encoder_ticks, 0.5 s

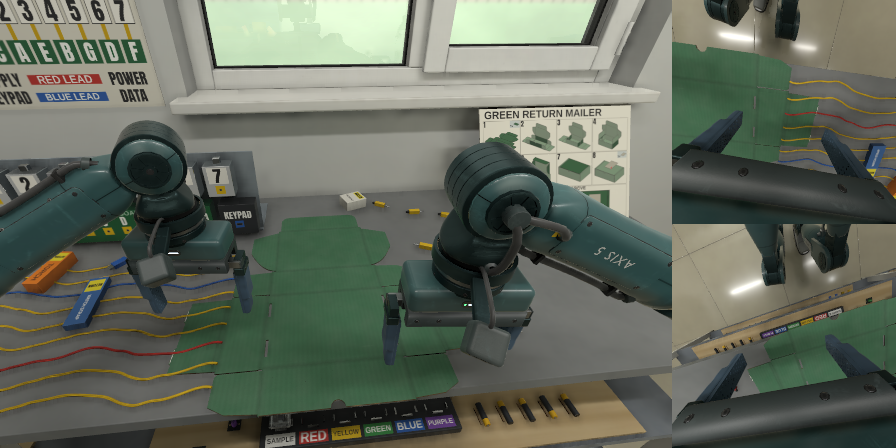R joints 73 35 -59 128 -89 115 -91, 330 -122 141, 0 0 -100, 0 100 0, 110. L joints 70 42 -55 114 84 -115 66, 409 182 136, 0 0 -100, 0 100 0, 110. Torso joints 255. Base. Head 0 34. Camera 118 0 462, 83 0 -56, 0 -100 0
2876,2448,1378,3499,1038,3358,1010,110,2846,2524,1422,3344,3008,738,2802,110,255,0,0,2048,2047,2435

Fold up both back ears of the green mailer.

2876,2446,1378,3498,1038,3358,1011,110,2845,2525,1422,3344,3008,739,2801,110,255,15,-59,2104,2047,2435
